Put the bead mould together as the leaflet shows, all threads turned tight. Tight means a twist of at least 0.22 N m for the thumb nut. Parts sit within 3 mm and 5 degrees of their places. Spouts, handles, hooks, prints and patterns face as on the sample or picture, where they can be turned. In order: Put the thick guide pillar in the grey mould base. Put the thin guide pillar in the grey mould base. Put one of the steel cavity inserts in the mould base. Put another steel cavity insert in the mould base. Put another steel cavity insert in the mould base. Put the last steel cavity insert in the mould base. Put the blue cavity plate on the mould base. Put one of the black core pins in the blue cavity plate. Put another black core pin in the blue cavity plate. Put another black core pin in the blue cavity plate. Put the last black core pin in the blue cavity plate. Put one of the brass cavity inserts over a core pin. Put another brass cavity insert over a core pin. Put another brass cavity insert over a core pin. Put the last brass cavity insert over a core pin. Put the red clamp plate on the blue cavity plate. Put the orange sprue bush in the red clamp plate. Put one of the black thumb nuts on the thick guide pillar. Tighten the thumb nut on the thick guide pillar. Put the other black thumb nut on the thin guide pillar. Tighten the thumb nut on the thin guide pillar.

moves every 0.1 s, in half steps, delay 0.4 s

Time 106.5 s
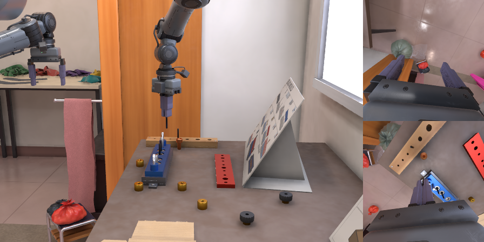C515 R486581585500600500581500442005e507479526 L379557603500600500400500495094e326532537

R491518408499466502500
R491524411500466500500
R490538420500470500500
R492550435500476500500
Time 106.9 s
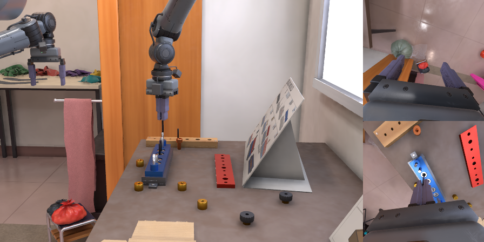C515 R483581562500600500595500468005e512465511 L379557603500600500400500495094e326532537

R495546461500484500500
R498532482
R499516494
hold
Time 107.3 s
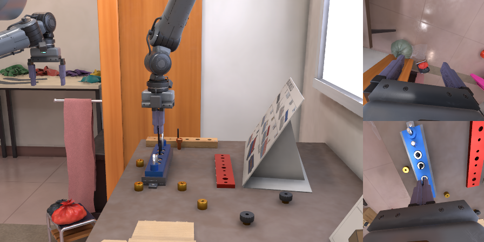C515 R482588545500600500599500489005e512461507 L379557603500600500400500495094e326532537

R502500501
hold
hold
hold
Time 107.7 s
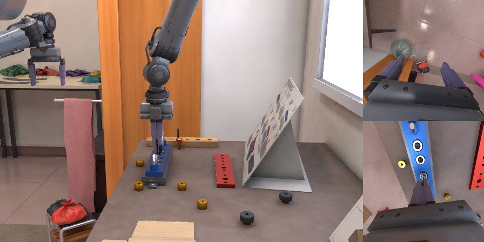C515 R481594542500600500600500493005e512464508 L379557603500600500400500495094e326532537

hold
R500502500502498501500
R500506500
R500510500
R498512499
R500512500
R500510500
